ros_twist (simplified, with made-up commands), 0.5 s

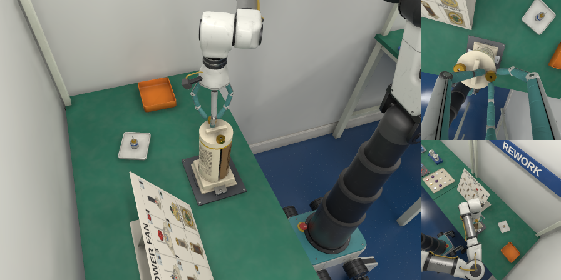R 482 -206 253, 0 0 -100, -26 -97 0, 31, tips 0 -22 199, 19 11 200, -19 11 199. Base. Camera 701 428 979, -20 -60 -78, -96 29 3

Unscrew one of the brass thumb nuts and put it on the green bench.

twist: {linear: {x: 0.000, y: 0.001, z: 0.000}, angular: {x: 0.00, y: 0.00, z: 0.80}}
gripper: {position: 0.007}
thumb: {thumb_x: 0.000, thumb_y: 0.008, thumb_z: -0.002}
index: {index_x: -0.012, index_y: -0.007, index_z: -0.004}
middle: {middle_x: 0.012, middle_y: -0.007, middle_z: -0.002}
cmd_vel: {linear: {x: 0.000, y: 0.000}, angular: {z: 0.000}}
